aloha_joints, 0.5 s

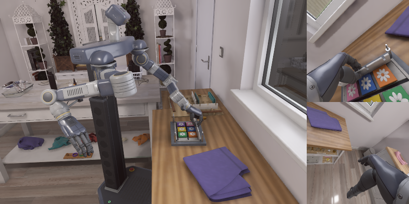R joints 46 95 97 111 -69 -111 -138, 140 -527 254, 0 0 -100, 96 -27 0, 96, tips 15 -12 123, 21 106 124, 4 106 125, -13 107 122, -28 104 102. L joints 35 46 -96 93 5 -84 87, 501 108 70, 6 2 -100, -93 -36 -6, 1, tips 15 -39 124, 24 -54 125, 6 -55 125, -10 -42 56, -22 -42 51. Torso joints 634. Base. Camera 716 -1077 755, -36 84 -40, 93 37 -5
[0.605, 0.805, -1.682, 1.628, 0.091, -1.460, 1.516, 0.01, 0.015, -0.039, 0.124, 0.024, -0.054, 0.125, 0.006, -0.055, 0.125, -0.010, -0.042, 0.056, -0.022, -0.042, 0.051, 0.794, 1.663, 1.686, 1.941, -1.197, -1.931, -2.408, 1.00, 0.015, -0.012, 0.123, 0.021, 0.106, 0.124, 0.004, 0.106, 0.125, -0.013, 0.107, 0.122, -0.028, 0.104, 0.102, 0.634, 0.000, 0.000, 0.000]

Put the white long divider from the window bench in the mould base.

[0.606, 0.792, -1.692, 1.607, 0.077, -1.440, 1.522, 0.00, 0.017, -0.060, 0.115, 0.022, -0.044, 0.121, 0.006, -0.046, 0.120, -0.011, -0.042, 0.056, -0.022, -0.042, 0.050, 0.794, 1.663, 1.687, 1.941, -1.197, -1.930, -2.408, 1.00, 0.015, -0.012, 0.123, 0.021, 0.106, 0.124, 0.004, 0.106, 0.125, -0.013, 0.107, 0.122, -0.028, 0.104, 0.102, 0.634, 0.000, 0.000, 0.000]
